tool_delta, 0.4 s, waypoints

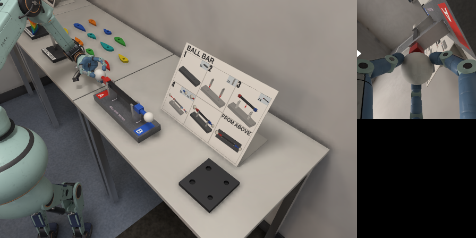R -342 709 1006, 66 0 -75, 71 35 62, 44, tips 0 -29 146, 26 15 146, -27 15 146. Base. Camera 820, 0 70 72, 100 0 0

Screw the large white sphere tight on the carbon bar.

R500500503500500500485t500512495i484491493m516491493 B500501500
